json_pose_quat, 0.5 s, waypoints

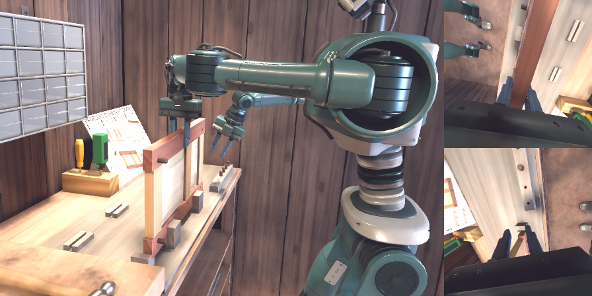R 445 -373 938, 38 0 -92, -92 1 -38, 30. L 495 -74 1035, 0 0 -100, 100 -2 0, 24. Base. Camera 191 906 1279, 18 -95 -24, -98 -20 5
{"right": {"position": [0.445, -0.373, 0.938], "rotation": [0.137, -0.688, 0.699, -0.139], "gripper": 0.030}, "left": {"position": [0.495, -0.074, 1.035], "rotation": [0.001, 0.713, 0.701, -0.001], "gripper": 0.024}, "base": [0.000, 0.000, 0.000]}

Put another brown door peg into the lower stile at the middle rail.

{"right": {"position": [0.454, -0.483, 0.902], "rotation": [0.036, -0.701, 0.711, -0.040]}, "left": {"position": [0.496, -0.074, 1.035], "rotation": [0.002, 0.712, 0.702, 0.000], "gripper": 0.000}}
